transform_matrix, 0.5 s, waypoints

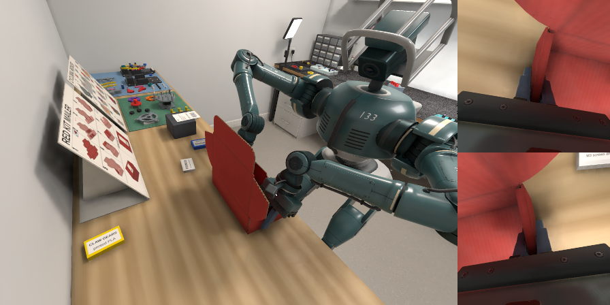R 500 -136 23, 44 -1 -90, -2 -100 0, 10. L 501 88 20, 41 0 -91, -2 -100 0, 11. Base. Camera 798 346 535, -43 -68 -59, -86 50 5
right matrix: 0.899 -0.018 0.438 0.500 -0.014 -1.000 -0.012 -0.136 0.439 0.005 -0.899 0.023; gripper: 0.010
left matrix: 0.910 -0.017 0.414 0.501 -0.018 -1.000 -0.003 0.088 0.414 -0.005 -0.910 0.020; gripper: 0.011
base: 0.000 0.000 0.000

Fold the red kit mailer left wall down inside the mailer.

right matrix: 0.891 -0.015 0.454 0.501 -0.014 -1.000 -0.004 -0.130 0.454 -0.003 -0.891 0.020; gripper: 0.022
left matrix: 0.893 -0.020 0.449 0.503 -0.019 -1.000 -0.007 0.086 0.449 -0.002 -0.893 0.017; gripper: 0.022
